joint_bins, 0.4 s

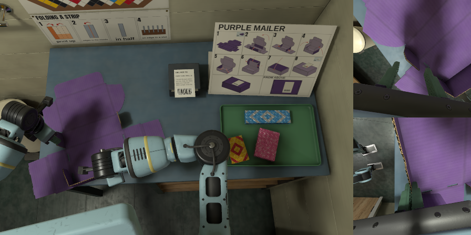R joints 114 27 -96 110 81 -83 -8, 455 -76 877, 8 1 -100, 100 2 8, 2. L joints 116 11 -89 52 91 -91 -17, 637 104 924, -3 -1 -100, -85 -53 3, 55. Torso joints 406. Base. Camera 243 -239 1945, 29 -9 -95, -33 -95 -1

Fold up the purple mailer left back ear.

128 128 128 128 128 128 128 0 127 123 133 120 126 119 33 196 128 128 128 128
